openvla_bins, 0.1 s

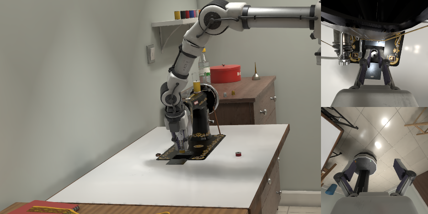R 722 -185 2287, 10 98 16, 89 -16 42, 96. L 76 137 1913, 19 83 52, 96 -4 -28, 18. Camera 498, -9 -98 -16

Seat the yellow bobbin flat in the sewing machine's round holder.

128 128 128 128 128 128 255 128 130 128 128 128 128 39
